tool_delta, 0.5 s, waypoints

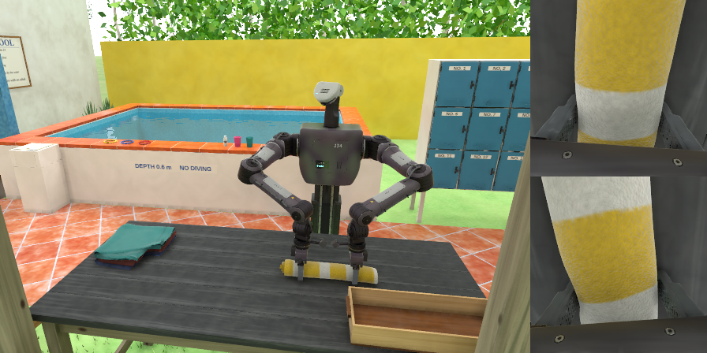R 147 880 1278, 0 100 0, -16 0 -99, 80. L 364 881 1251, 0 100 0, 16 0 99, 80. Base. Camera 898, 0 34 94, 100 1 0

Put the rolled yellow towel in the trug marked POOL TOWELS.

R500500500500500500497 L501500501501501500497
